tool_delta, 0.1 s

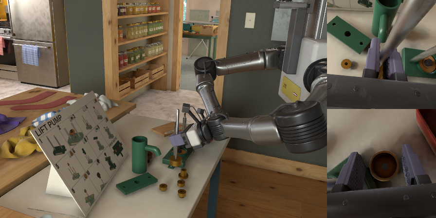R 129 591 1266, -67 60 44, 68 25 69, 57. L 53 467 997, -82 45 34, 38 0 93, 9. Base. Camera 617, 1 33 94, 100 -3 0

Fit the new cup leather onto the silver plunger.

R499502504498500499460 L501500500500500500491
